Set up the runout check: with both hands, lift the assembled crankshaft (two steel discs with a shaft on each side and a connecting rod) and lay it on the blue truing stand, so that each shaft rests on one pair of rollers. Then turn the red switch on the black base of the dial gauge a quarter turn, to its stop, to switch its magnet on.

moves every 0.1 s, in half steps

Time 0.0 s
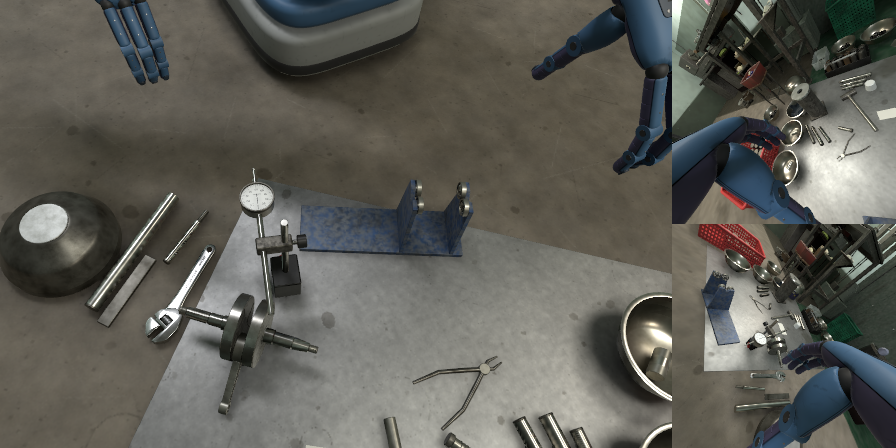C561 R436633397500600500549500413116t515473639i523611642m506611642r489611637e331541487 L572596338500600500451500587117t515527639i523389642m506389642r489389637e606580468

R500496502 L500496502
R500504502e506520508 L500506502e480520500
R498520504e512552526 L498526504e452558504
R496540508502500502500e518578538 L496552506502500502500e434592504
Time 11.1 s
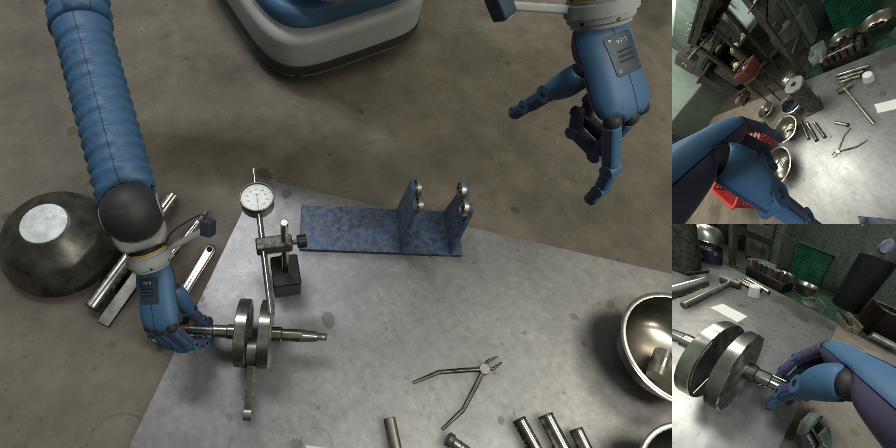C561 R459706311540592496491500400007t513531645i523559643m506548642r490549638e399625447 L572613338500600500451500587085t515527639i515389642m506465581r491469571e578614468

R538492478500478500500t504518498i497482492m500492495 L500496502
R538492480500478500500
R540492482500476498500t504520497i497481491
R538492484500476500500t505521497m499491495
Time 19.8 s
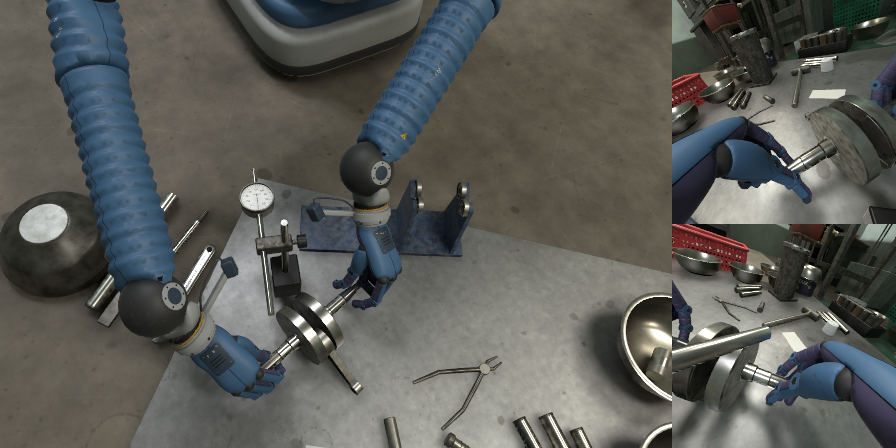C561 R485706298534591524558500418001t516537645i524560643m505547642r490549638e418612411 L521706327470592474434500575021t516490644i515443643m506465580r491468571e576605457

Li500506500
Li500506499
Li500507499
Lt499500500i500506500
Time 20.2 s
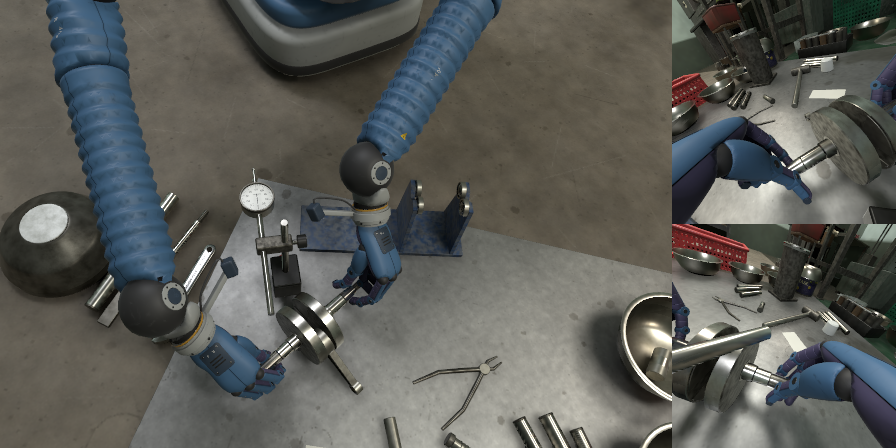C561 R485706298534591524558500418001t516537645i524560643m505547642r490549638e418612411 L521706327470592474434500575018t515490644i515450642m506465580r491468571e576605457

Li500505500
Lt500489501i502508495m501500499r500500499
Lt501473501i504520488m501500496r500500496
Lt501459499i506529480
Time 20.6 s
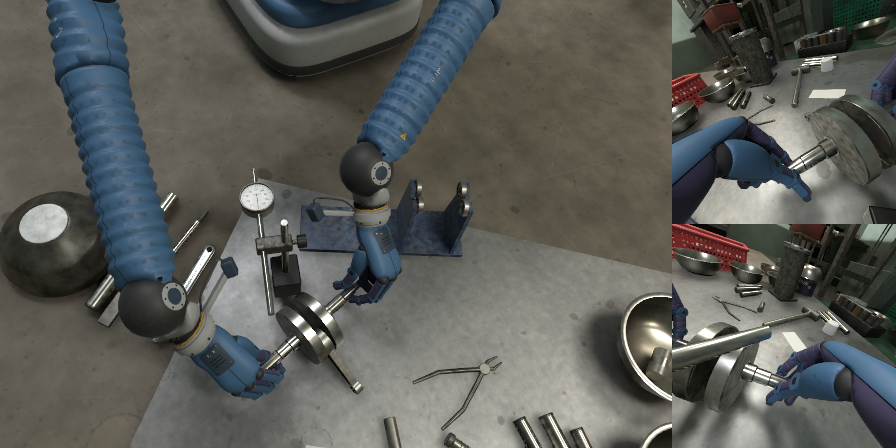C561 R485706298533591524558500418001t516537645i524560643m505547642r490549638e418612411 L521706327470592474434500575012t516486645i515454641m507465579r491468569e576605457

Li506530480m500500496r500500496
Rt504524495m500494498 Lt499464497i507534479m500500496r500499496
Lt499469496
Rt504524495i496475488m500493497r500501500 Lm500500496r500499497
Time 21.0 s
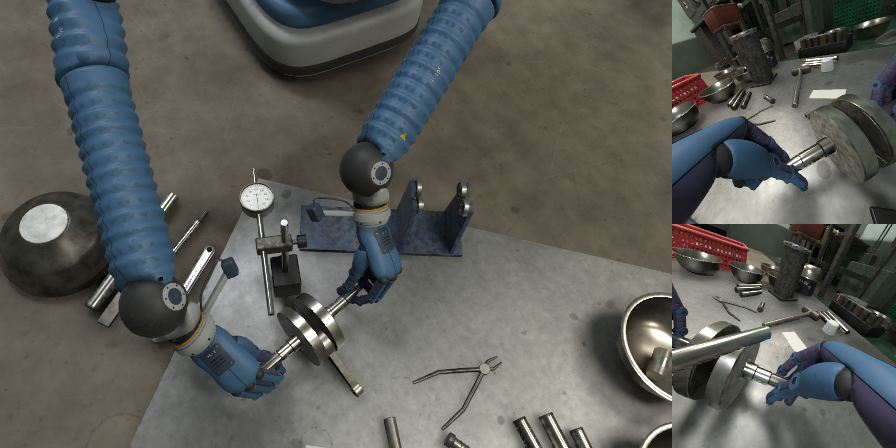C561 R485706298533591524558500418001t516538645i524561643m505548643r490549638e418612411 L521706327470592474434500575003t517475647i515452642m506463577r491467564e576605457

Lt499473496m500500496r500499497
Rm500494496r500499500
Lt499473497i507536478m500500496r500499497
hold
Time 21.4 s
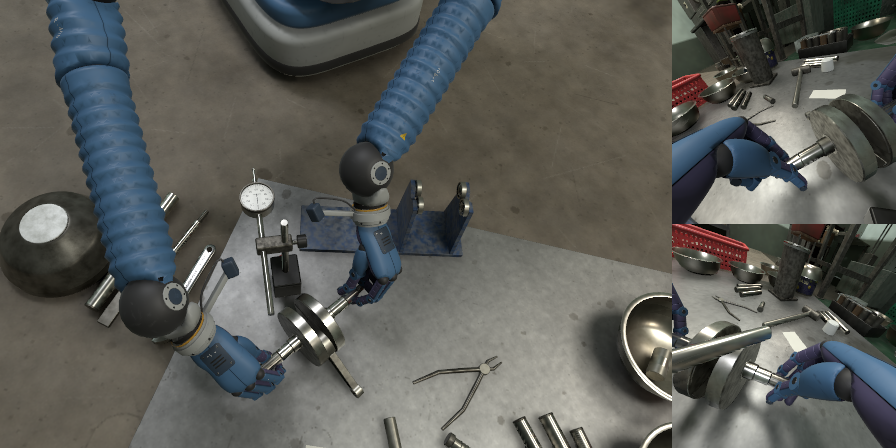C561 R485706298533591524558500418000t516539645i523561643m505548643r490549638e418612411 L521706327470592473434500575004t516476646i515451643m506462575r491466561e576605457

Rt503524495i496474488m500493497r500501500 L498494502m500500496r500499497
hold
Lm500500496r499498499
Rt504522495i497475488m501494497r500499500
hold
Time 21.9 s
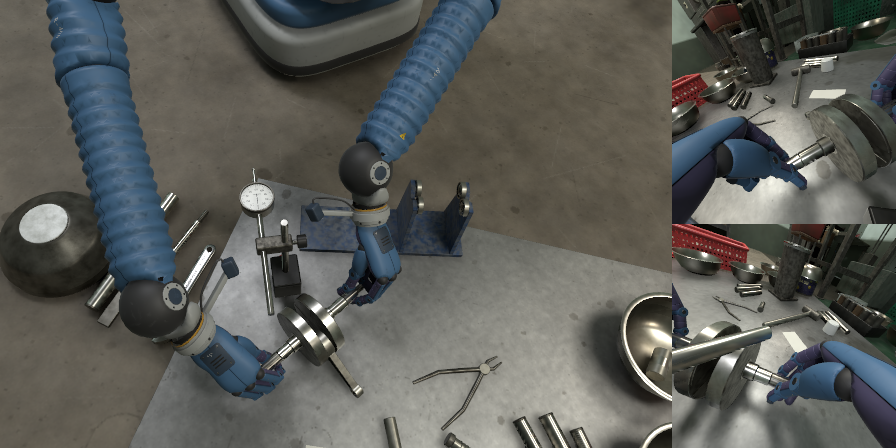C561 R485706298533591524558500418000t515540645i522561643m505548643r490550638e418612411 L521706327470592473434500575004t516474646i515451643m506461572r491464558e576605457

hold
Rt503523495i498474488m500492496r500501500 Lt498474497m500500497
hold
Rt503522494i497475488m500493496r500499500
R504486502 L500490502
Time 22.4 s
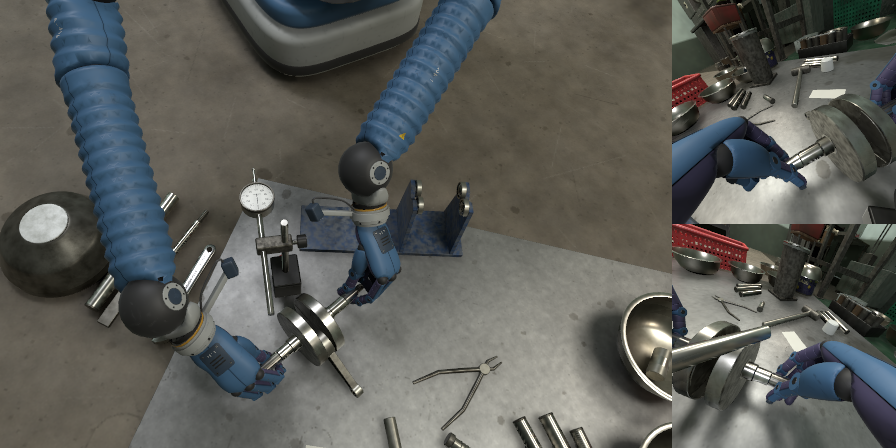C561 R485706298533591524558500418000t516539645i524561643m506548643r490550638e418612411 L521706327470592474434500575003t516474646i515451643m506461570r490464558e576605457

R504476502 L500478502
R504460502500498500500t503524495i496474488m499492496r500497498 L502460502
R508436498 L504436500500500502500
R516414492500496498500t502525495i497477490m500490493r500496498 L510414498500498502500e542482494
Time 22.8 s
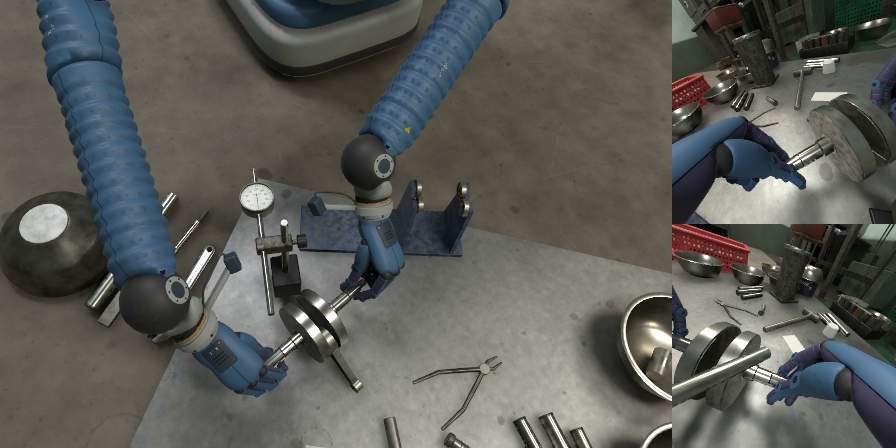C561 R487700298532591525558502419001t515539644i522561643m505548643r489548637e414612411 L522700327470592474433499574003t516473646i514450643m506461570r490464558e581605458

R532402494504494500500r500495498 L530396502504496502500t502471496i508537477m501501498e556478494
R554416502508494500500 L550406512508496502500e566482502
R572436516508498500500 L572428520508500502500e578488510
R578454534504506500500 L586450528506506504500e588490519
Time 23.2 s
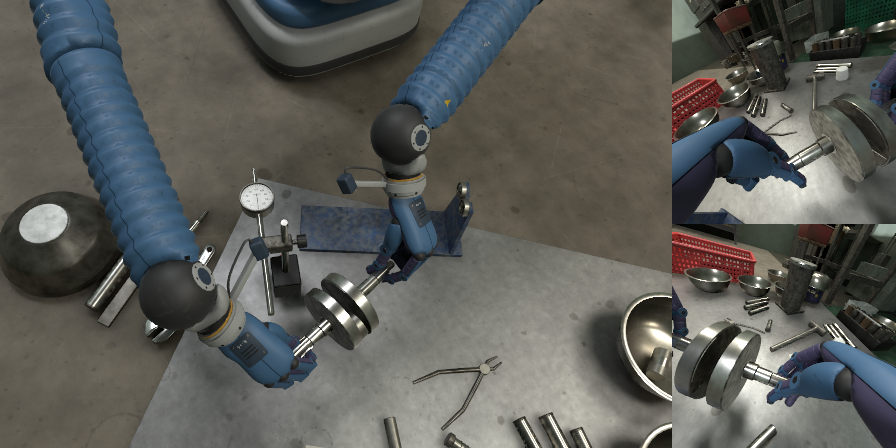C561 R499687301531590531560507421001t515540645i522562643m506549642r489548637e414607408 L534685330470593478432495573002t517472646i514450643m507461569r490464558e596601459

R574456548500512500500r501497499 L590456533504512504500e596488527
R568448556498516500500 L588452535500518502500e598484533
R564444564496520500500 L586448536496522502500e600480535
R560448572494522500500 L584454540496524504500t499472495e598478539
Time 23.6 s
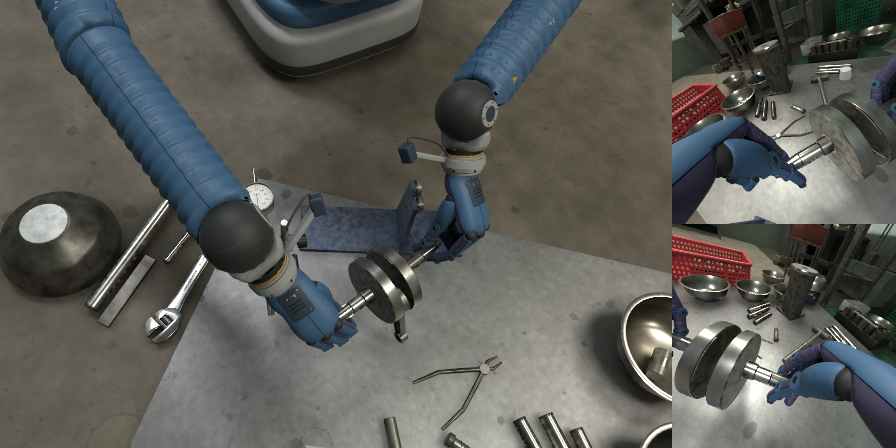C561 R514679313533591527550508414000t516540645i522562643m506549642r490548637e410610413 L552679338466592482441494581002t517472646i514450643m507461569r490464558e618598467

R556452576494524500500 L578456542496524504500e592472539
R552448576492524500500 L574452540496524502500e586466536
R550444580492526498500 L570448540494526502500e580460534
R546450584494526498500 L566454542496528502500e576456534
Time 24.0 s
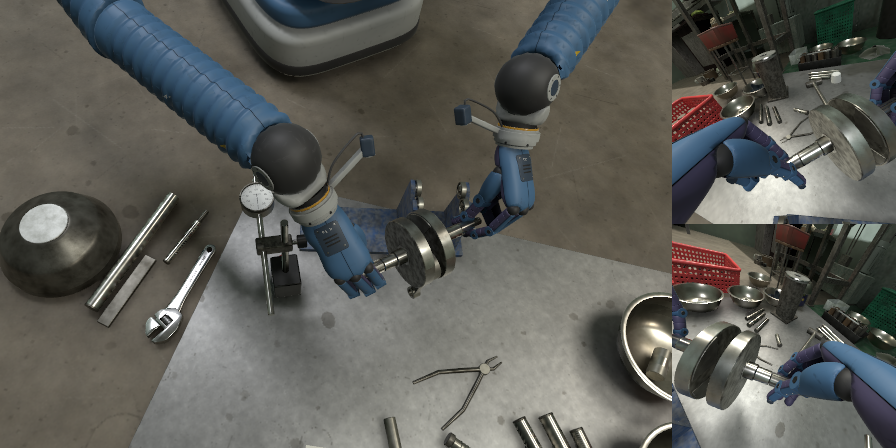C561 R525671329536591517533505406000t516540645i522562643m506549642r490548637e407617424 L567672346462592486457496590003t516473646i514450644m507460569r490464558e638591476

R542452586494526500500 L560452540496528502500e572450528
R539452588494526500500 L554452540496528502500e568446524
R535454590494528500500 L548454544496530502500e562442520
R533456592494528500500 L544454544498530500500e558436514
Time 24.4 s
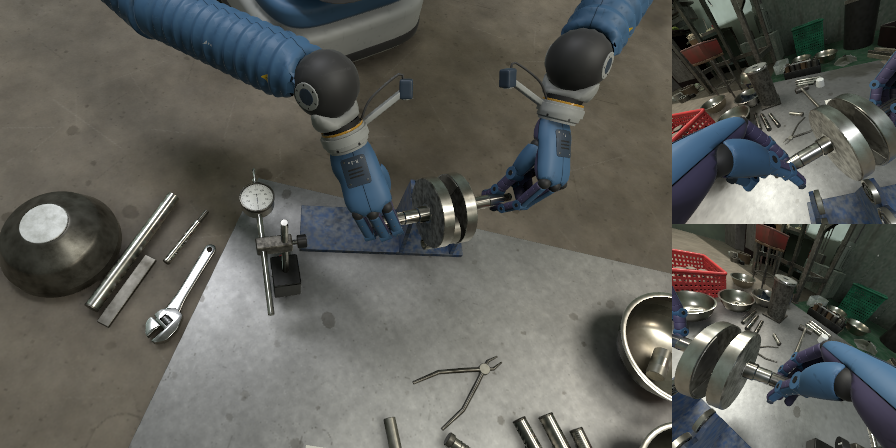C561 R533664347539592507513502401000t516540645i522562643m506549642r490548637e411627440 L577665355460591492477499597003t516473646i514450644m507460569r490464558e653581484

R529458592494528498500 L538454542498530500500e550432508
R525466592496528498500 L530462542498528500500t501471496i508538476e542434502
R520476582498524500500e549542590 L524472538498526500500e532442496
R516488566498520500500e540534576 L518484530500520500500e520454492
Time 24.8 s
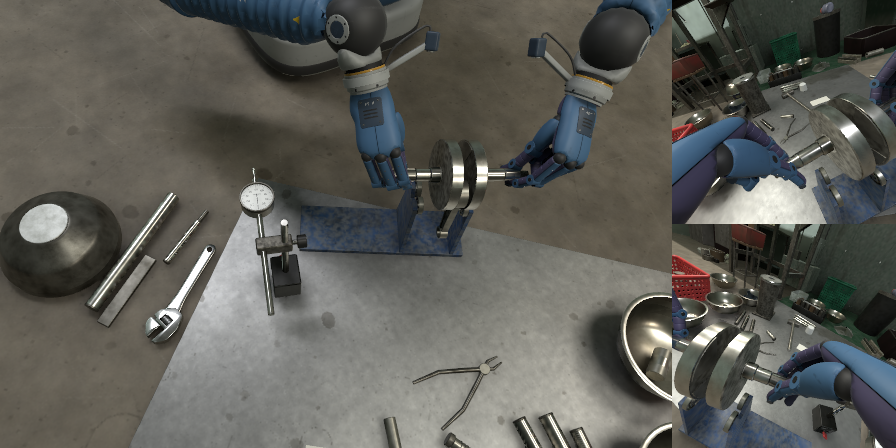C561 R537660362541591499495501400000t516540645i522562643m506549642r490548637e419636459 L583660363459591497494500600003t516473646i514450644m507460569r490464558e663568486

R510502544496512500500e524520552 L510498520500514500500e506474488
R504506524496506500500e512510530 L506500510500508500500e498488488
R502500512e506504512 L502496506e494496488
Re504502502 Le494498490
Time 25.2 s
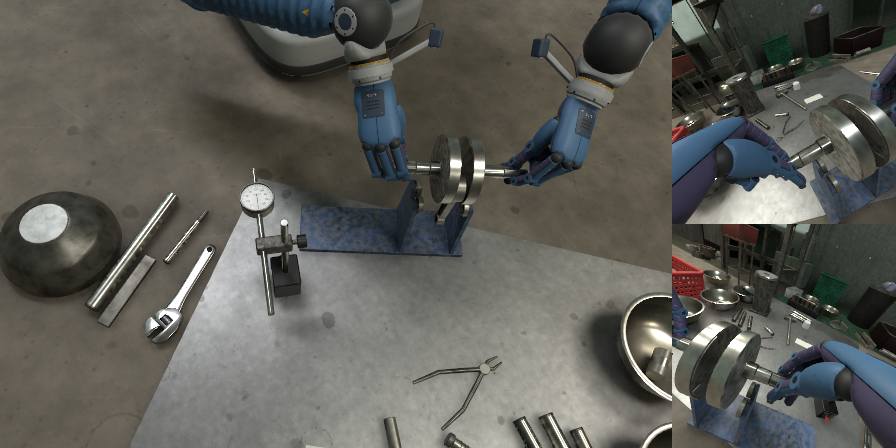C561 R539663368541591496489501401000t516540645i522562643m506549642r490548637e422639467 L584663366459591501501500600003t516473646i514450644m507460569r490464558e665565486

hold
hold
hold
L500486502
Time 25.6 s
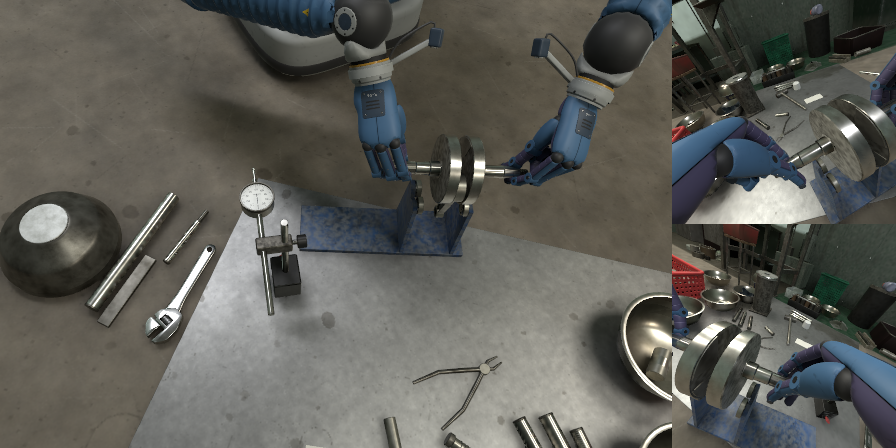C561 R539663368541591496489501401000t516540645i522562643m506549642r490548637e423639467 L584663366459591501501500600003t516473646i514450644m507460569r490464558e665565486

hold
R500488502 L500488502
R500496502 L500496502500502498500
R498508504498502500500e500502508 L500506502
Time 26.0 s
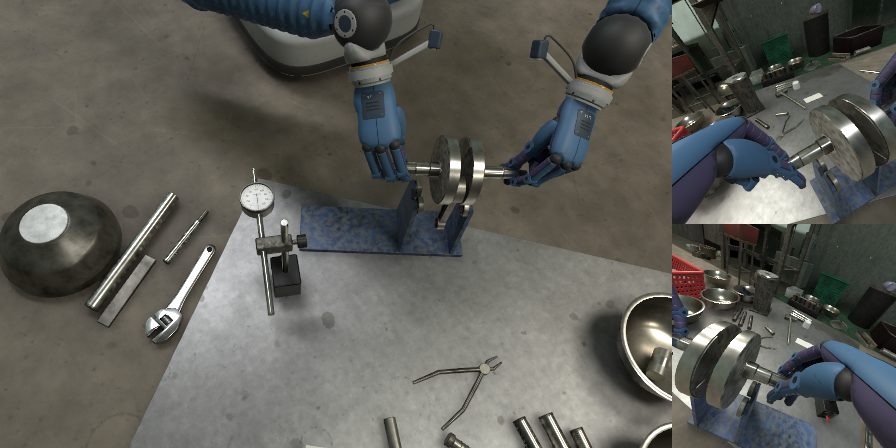C561 R539664368541591496489501401000t516540645i522562643m506549642r490548637e423639468 L584664366460592501501500600003t516473646i514450644m507460569r490464558e664565486

R498518504498502498500e500502512 L498516502498502498500e486514488
R498526504e500502514 L498522504e484518488
R498528504e500502512 L500526502e482518488
R500526502e502502508 L500524500e482518486
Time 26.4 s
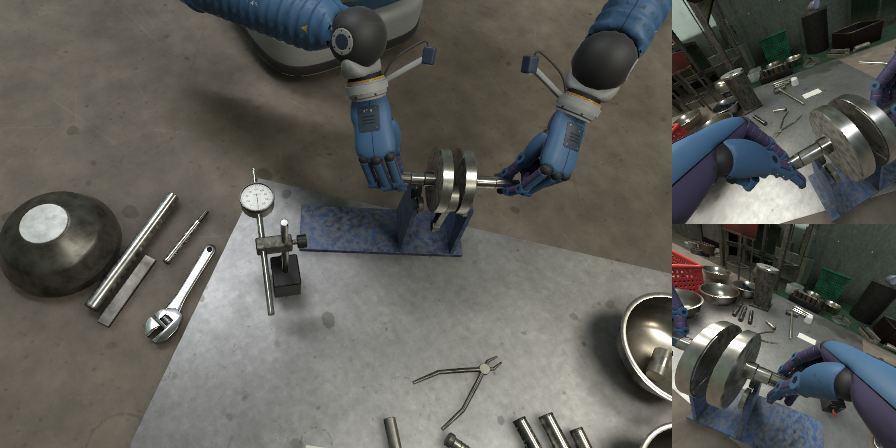C561 R539673369542591497488502401000t516540645i522562643m506549642r490548637e422639470 L584672366461592501502500600003t516473646i514450644m507460569r490464558e662568485

R500520500e504502506 L500520502e482516486
R500514500e504502506 L500514502e484514488
R500506500e502502504 L500506502e486510488
R498500502e502502502 L500500500e488508488
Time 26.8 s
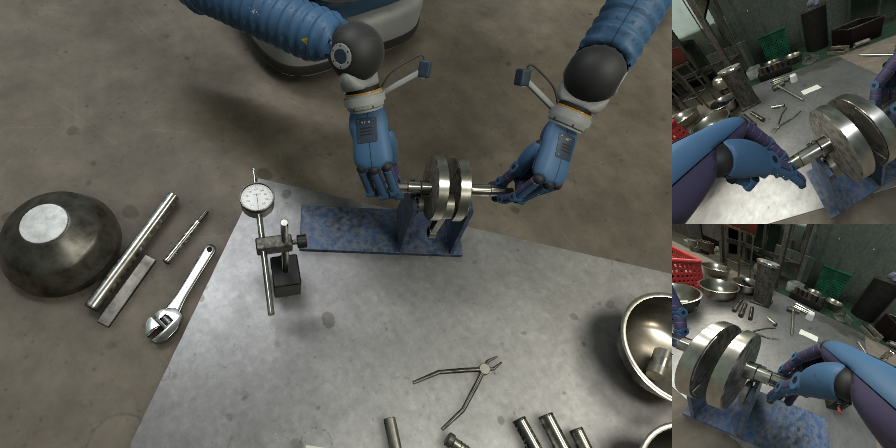C561 R539678369542591497488502401000t516540645i522562643m506549642r490548637e423640472 L584678366461592501502500600003t516473646i514450644m507460569r490464558e660571484

R500498502e502502502 L500498500e490506488
R500498500e504502502 L500498500e490504488
R498498500e504502500 L500498502e490506488
R498500502e502502500 L498498502e490506490
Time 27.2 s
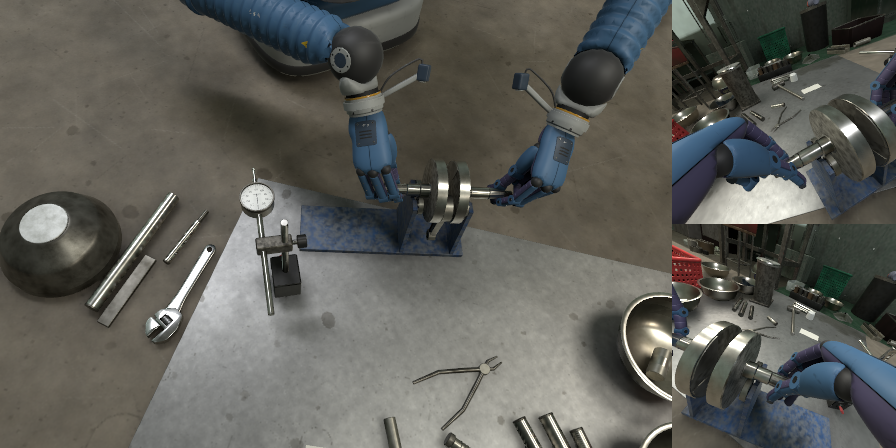C561 R539680369542591496488501401000t516540645i522562643m506549642r490548637e423640472 L584679366461592501502500600003t517473646i514450643m507461569r490464558e659572484

Re502502500 L498500502e490506488
Le492504490
hold
hold
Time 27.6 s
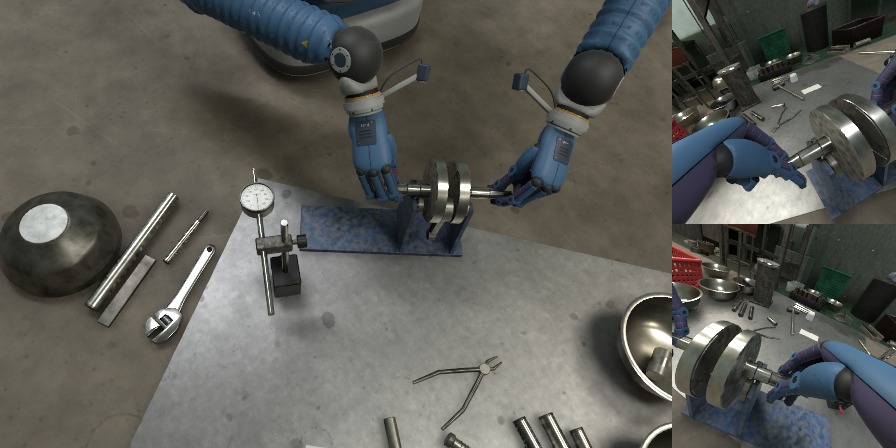C561 R539680369542591496488501401000t516540645i522562643m506548642r490548637e423639472 L584680366461592500502501600003t517473646i514450643m507461569r490464558e659573484

R498486500500500500500 L502486500500500500500
R498486500
hold
hold
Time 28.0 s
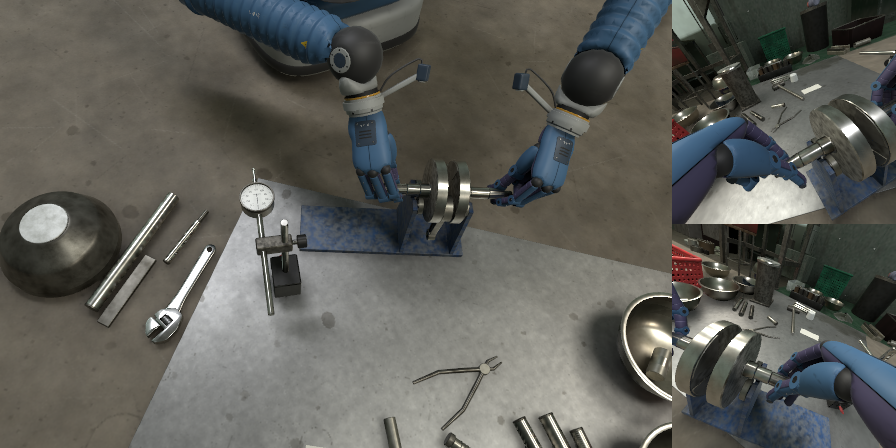C561 R539680369542591496488502401000t516540645i522562643m506549642r490548637e422640472 L584679366460592500502500600003t517473646i514450643m507461569r490464558e659573484

R498484500500500500500 L502484502
hold
hold
hold
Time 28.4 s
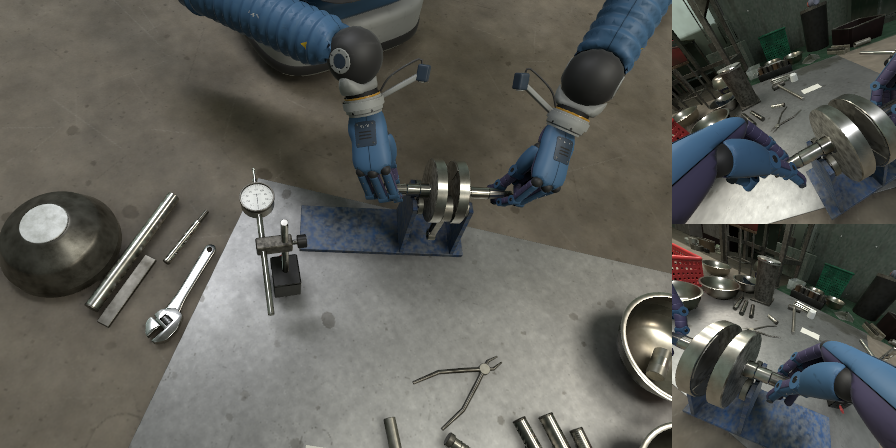C561 R539680369542591498489503401000t516540645i522562643m506549642r490548637e422640472 L584679366461592500502500600002t517472646i514450644m507461569r490464558e659573484

R498484500500500500500
hold
L502484502
Rt500523495r500496498
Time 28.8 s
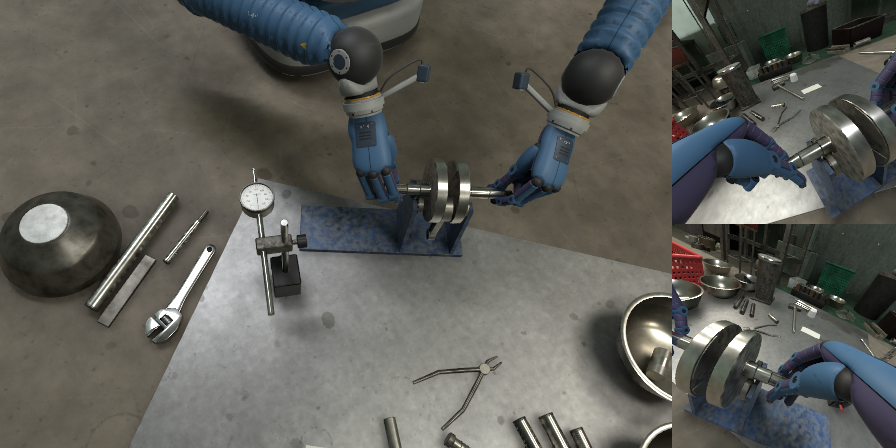C561 R539680369542591499489504401000t516540645i522562643m506549642r490548637e422640471 L584679366461592501502500600002t517472646i514450644m507461569r490464558e659573484

hold
hold
R500496502t500519496i498479492m499491496 L500496500t499476497i506533481
R500500500494502500500t500508498i499491497m500496498r500499500 L498502500500500500500t500490500i503515494m500501499
